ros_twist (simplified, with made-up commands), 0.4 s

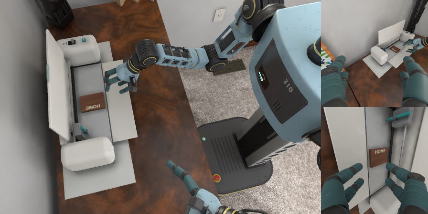R 569 -247 139, 63 -1 -77, 77 -1 63, 46, tips 19 -31 131, 19 31 131, -19 31 131, -19 -31 131. L 488 208 399, 69 -56 -46, -65 -76 -4, 112, tips 19 66 131, 19 -66 131, -19 -66 131, -19 66 131. Camera 501 254 972, -9 -40 -91, -97 23 0

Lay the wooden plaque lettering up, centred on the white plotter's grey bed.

right_twist: {linear: {x: -0.023, y: 0.000, z: 0.033}, angular: {x: 0.00, y: 0.00, z: 0.00}}
right_gripper: {position: 0.046}
right_thumb: {thumb_x: 0.000, thumb_y: 0.000, thumb_z: 0.000}
right_index: {index_x: 0.000, index_y: 0.000, index_z: 0.000}
right_middle: {middle_x: 0.000, middle_y: 0.000, middle_z: 0.000}
right_ring: {ring_x: 0.000, ring_y: 0.000, ring_z: 0.000}
left_twist: {linear: {x: 0.000, y: 0.000, z: 0.000}, angular: {x: 0.00, y: 0.00, z: 0.00}}
left_gripper: {position: 0.112}
left_thumb: {thumb_x: 0.000, thumb_y: 0.000, thumb_z: 0.000}
left_index: {index_x: 0.000, index_y: 0.000, index_z: 0.000}
left_middle: {middle_x: 0.000, middle_y: 0.000, middle_z: 0.000}
left_ring: {ring_x: 0.000, ring_y: 0.000, ring_z: 0.000}
